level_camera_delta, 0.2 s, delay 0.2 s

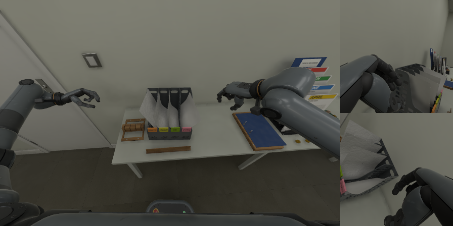R 253 343 370, 10 96 25, -58 -15 80, 28, tips 17 16 123, 26 77 125, 6 44 75, -13 40 67. L -401 410 445, 80 57 -17, -44 39 -81, 22, tips 16 -27 123, 25 -66 124, 6 -66 125, -13 -40 66. Base. Head 1 48. Camera 742, 0 74 67, 100 0 0

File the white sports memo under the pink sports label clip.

R521501475499501499501t500500500i500500500m500500500r500500499 L499501501500500500501t500500500i500500500m500500500r500500500 B500500500
